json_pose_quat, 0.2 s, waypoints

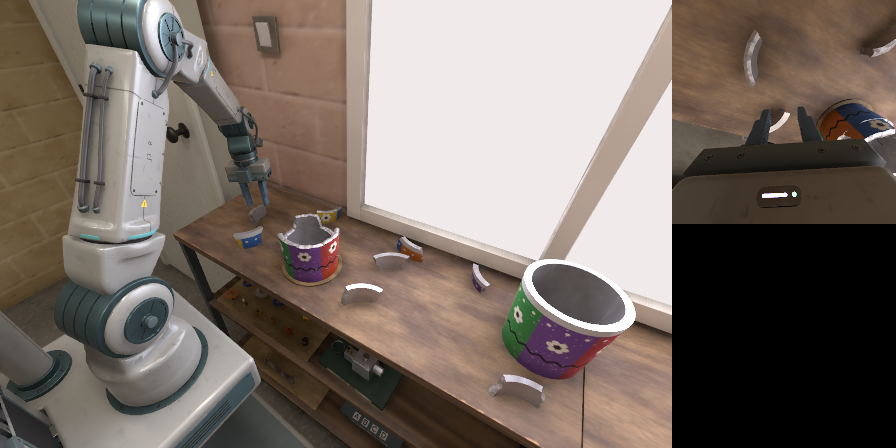R 476 202 116, -1 -11 -99, 52 -85 9, 38. Camera 35 -432 579, 63 50 -60, 61 -80 -2
{"arm": {"position": [0.476, 0.202, 0.116], "rotation": [0.050, 0.962, 0.269, -0.018], "gripper": 0.038}}

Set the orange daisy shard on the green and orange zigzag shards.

{"arm": {"position": [0.497, 0.248, 0.093], "rotation": [0.059, 0.982, 0.177, -0.016]}}
